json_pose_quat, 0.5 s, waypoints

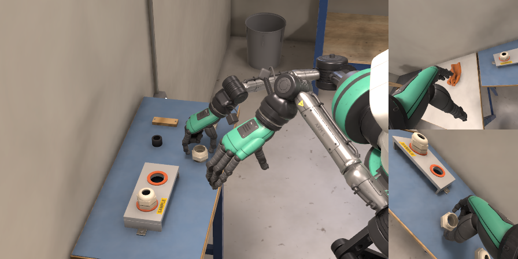R 440 -455 34, 0 1 -100, 97 -22 0, 34, tips 15 13 125, 15 81 126, 6 44 74, -10 40 66, -21 39 60. L 487 0 344, 0 0 -100, -100 0 0, 96, tips 15 12 123, 21 -106 124, 4 -106 125, -13 -107 122, -28 -104 102. Camera 845 956 1243, -21 -76 -61, -96 29 -3
{"right": {"position": [0.440, -0.455, 0.034], "rotation": [0.002, -0.782, -0.623, -0.003], "gripper": 0.034, "thumb": [0.015, 0.013, 0.125], "index": [0.015, 0.081, 0.126], "middle": [0.006, 0.044, 0.074], "ring": [-0.010, 0.040, 0.066], "little": [-0.021, 0.039, 0.060]}, "left": {"position": [0.487, 0.000, 0.344], "rotation": [0.000, 0.707, -0.707, 0.000], "gripper": 0.096, "thumb": [0.015, 0.012, 0.123], "index": [0.021, -0.106, 0.124], "middle": [0.004, -0.106, 0.125], "ring": [-0.013, -0.107, 0.122], "little": [-0.028, -0.104, 0.102]}}

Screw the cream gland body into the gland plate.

{"right": {"position": [0.440, -0.455, 0.027], "gripper": 0.032, "thumb": [0.015, 0.016, 0.125], "index": [0.015, 0.078, 0.126], "middle": [0.006, 0.043, 0.075], "ring": [-0.010, 0.040, 0.067]}}
